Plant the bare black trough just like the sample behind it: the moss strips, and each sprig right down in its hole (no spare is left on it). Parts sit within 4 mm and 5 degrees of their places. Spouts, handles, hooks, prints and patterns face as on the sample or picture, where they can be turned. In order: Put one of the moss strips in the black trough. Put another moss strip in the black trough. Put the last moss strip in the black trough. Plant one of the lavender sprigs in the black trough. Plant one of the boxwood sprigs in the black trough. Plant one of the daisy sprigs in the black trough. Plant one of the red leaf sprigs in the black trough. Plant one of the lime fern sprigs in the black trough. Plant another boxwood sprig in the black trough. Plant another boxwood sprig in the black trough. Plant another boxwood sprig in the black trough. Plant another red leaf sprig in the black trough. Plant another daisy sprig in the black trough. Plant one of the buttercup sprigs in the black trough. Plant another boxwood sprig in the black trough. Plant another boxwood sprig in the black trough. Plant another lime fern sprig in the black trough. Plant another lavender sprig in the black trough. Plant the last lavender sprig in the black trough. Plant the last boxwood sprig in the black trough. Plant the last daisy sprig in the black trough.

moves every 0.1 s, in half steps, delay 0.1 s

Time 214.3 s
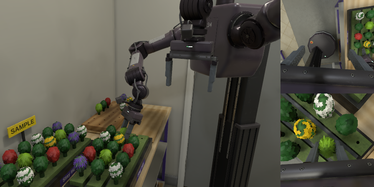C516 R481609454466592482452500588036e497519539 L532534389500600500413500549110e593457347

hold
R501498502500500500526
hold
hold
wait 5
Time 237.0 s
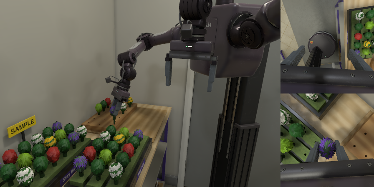C516 R466594483466592482452499588036e506507566 L532534389500600500413500549110e593457347

R517520464e481512464
hold
R502500499
hold
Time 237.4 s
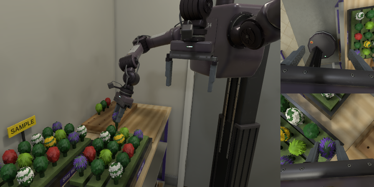C516 R470598474466592482452499588036e501510558 L532534389500600500413500549110e593458347

hold
hold
R501498502500502500500
R501498504
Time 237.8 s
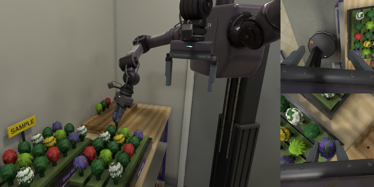C516 R470597474466592482452500588036e501511558 L532534389500600500413500549110e593458347

hold
R503500503
hold
hold
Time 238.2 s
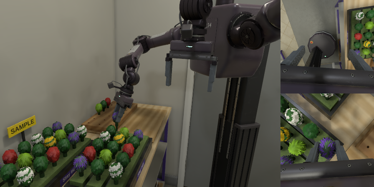C516 R470598474466592482452500588036e502511559 L532534389500600500413500549110e593458347

R501508502
R501518502
R501522502
R501522502
